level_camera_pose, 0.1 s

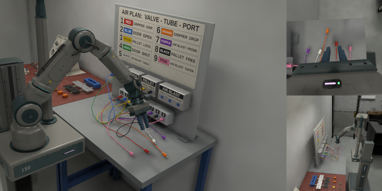R 65 702 1223, 36 86 -35, -69 0 -72, 26. Base. Camera 1686, 3 40 92, 100 -8 0
R516676556536586465431500428026 B500500500

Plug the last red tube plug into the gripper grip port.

R518687551533586462426500433026
